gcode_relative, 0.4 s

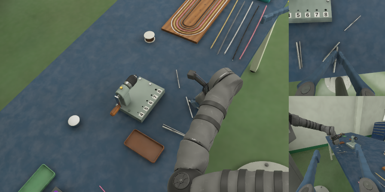R 355 -243 231, 33 94 -7, 94 -32 9, 124. L 510 48 29, 41 -9 -91, -23 -97 -1, 0. Camera 280 534 918, 40 -38 -83, -81 -57 -12

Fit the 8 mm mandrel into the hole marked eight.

T2 G91 G1 X0.0 Y0.1 Z-7.7
